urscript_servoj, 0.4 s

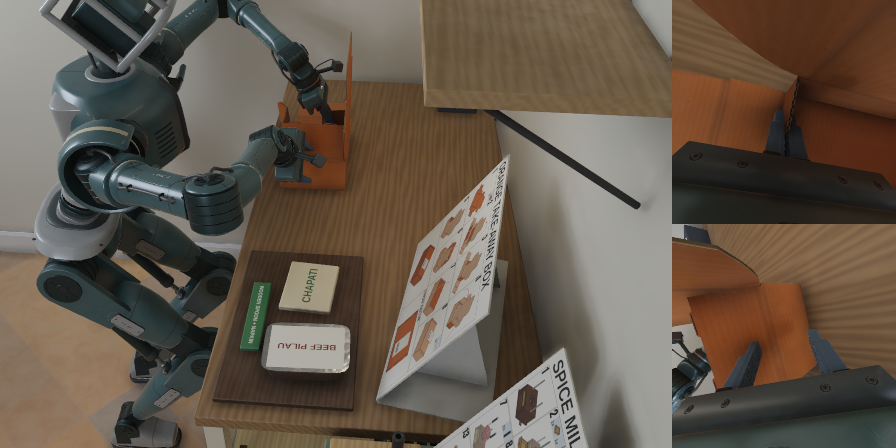R joints 110 43 -111 127 -109 34 -69, 426 -13 94, 37 64 -68, -9 -70 -71, 62. L joints 113 60 -119 117 -108 60 -122, 497 254 39, 47 -5 -88, -10 -100 0, 2. Torso joints 254. Base. Camera 423 -1293 968, 4 77 -63, 100 -5 1
servoj([1.9192, 0.7590, -1.9329, 2.2095, -1.9088, 0.5852, -1.2022]) # right
rq_move(110) # right
servoj([1.9792, 1.0440, -2.0848, 2.0494, -1.8856, 1.0388, -2.1374]) # left
rq_move(250) # left
set_torso([0.254])
set_base([0.000, 0.000, 0.0000])

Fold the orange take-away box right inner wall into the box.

servoj([1.9704, 0.4458, -1.9141, 2.0649, -1.8109, 0.8187, -1.1520]) # right
rq_move(137) # right
servoj([1.9740, 1.0372, -2.0882, 2.0398, -1.8764, 1.0384, -2.1484]) # left
rq_move(255) # left
